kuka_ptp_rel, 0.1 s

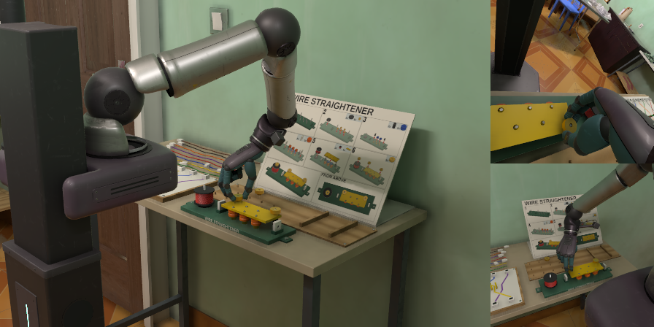R joints 28 71 44 86 -21 66 -126, 462 66 54, 0 0 -100, -80 60 0, 17, tips 14 31 124, 24 62 125, 7 64 125, -10 41 57, -22 41 52. Torso joints 767. Base. Camera -633 -1068 632, 67 68 -30, 71 -70 0

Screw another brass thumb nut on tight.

PTP_REL {A1 2.38, A2 -1.54, A3 -0.48, A4 4.15, A5 3.14, A6 -8.11, A7 5.52}
GRIP(2.4)
